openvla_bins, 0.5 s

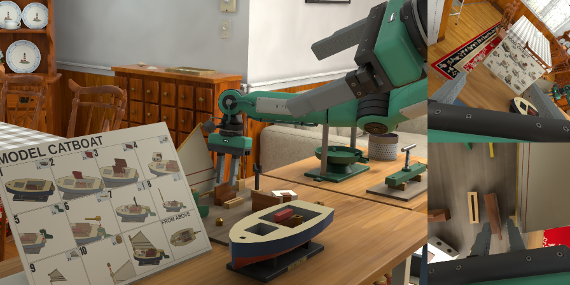R 33 100 1621, -10 99 9, -86 -13 50, 27. L 109 -74 669, -75 29 59, 34 -60 73, 110. Camera 527, 2 -97 -23

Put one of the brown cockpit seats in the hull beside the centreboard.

128 132 128 128 128 128 0 128 128 128 128 128 128 255
